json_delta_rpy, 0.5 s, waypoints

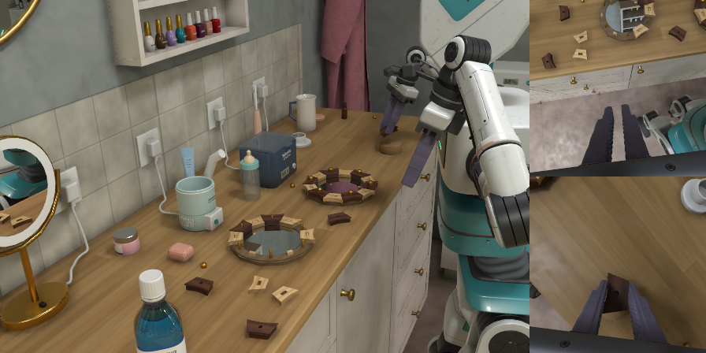R 278 -545 93, 32 0 -95, 42 -89 14, 33. L 227 299 270, 32 -9 -94, -28 -96 0, 14. Base. Camera 276 1338 715, 21 -90 -39, -98 -21 -5

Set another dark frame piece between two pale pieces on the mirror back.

{"right": {"position": {"x": 67.4, "y": 181.1, "z": 16.7}, "rotation": {"roll": 8.6, "pitch": 4.9, "yaw": 33.1}, "grip": 0.20}, "left": {"position": {"x": 0.2, "y": 0.1, "z": 0.2}}}
